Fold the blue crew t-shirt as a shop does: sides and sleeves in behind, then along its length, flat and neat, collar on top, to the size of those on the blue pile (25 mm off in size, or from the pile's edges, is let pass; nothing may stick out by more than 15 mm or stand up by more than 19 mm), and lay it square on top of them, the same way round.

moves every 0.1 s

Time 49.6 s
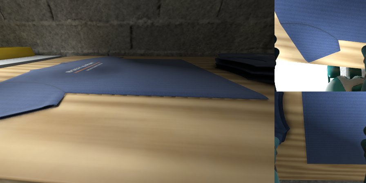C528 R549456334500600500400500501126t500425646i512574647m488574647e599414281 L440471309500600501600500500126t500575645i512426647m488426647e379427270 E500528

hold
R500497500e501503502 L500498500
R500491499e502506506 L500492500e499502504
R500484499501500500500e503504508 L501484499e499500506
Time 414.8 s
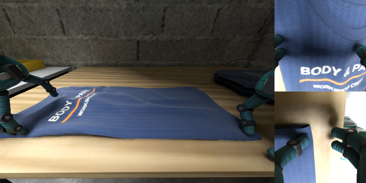C528 R566541280500599486500486401034t500474645i512525647m488525646e630468253 L428538302500597524500476597111t500565645i512436646m488437647e366468250 E500528

hold
Rt500499501 L500500500
L500497501
L500492501
L501486501
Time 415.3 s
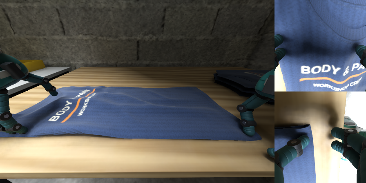C528 R566541280500599486500486401033t500474646i512525647m488525646e630468253 L428536302500597524500476597111t500565645i512436646m488437647e366467250 E500528

L504483500
L511484500
L519487501
Rt500498500 L526493502
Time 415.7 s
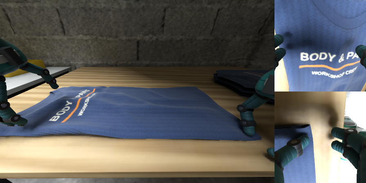C528 R566541280500599486500486401034t500474646i512525647m488525646e630468253 L431530302500597524500476597111t500565645i512437646m488437647e367467253 E500528

L530498502
L528504501
L523510501
L513515500
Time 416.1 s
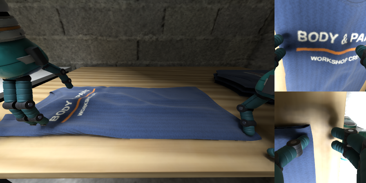C528 R566541280500599486500486401034t500474645i512525647m488525646e630468253 L444531302500597524500476597111t500565645i512437646m488437647e374475263 E500528

L506517500
L502515500
L501511500
L500506500
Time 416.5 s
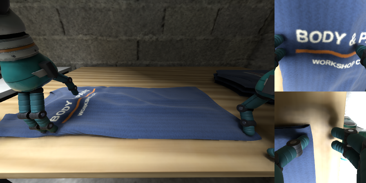C528 R566541280500599486500486401034t500474645i512525647m488525646e630468253 L445537303500597524500476597111t500565645i512437646m488436647e376479264 E500528

hold
hold
L500500500
L500496500
L500492500
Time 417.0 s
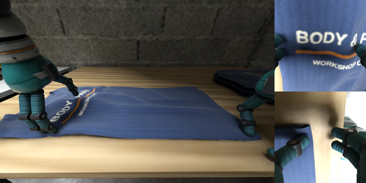C528 R566541280500599486500486401034t500474645i512525647m488525646e630468253 L445537303500597524500476597111t500565645i512437646m488436647e375479264 E500528

L501487500
L503483501
L511484501e507493511
L519488500
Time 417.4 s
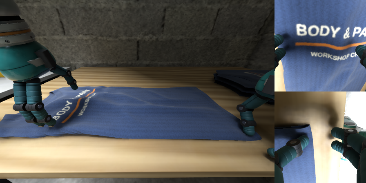C528 R566541280500599486500486401034t500474645i512525647m488525646e630468253 L448530303500597525500475597111t500565645i512437646m488436647e377476266 E500528

Rt500499501 L526493500
L530499500
L528505500
L522511500
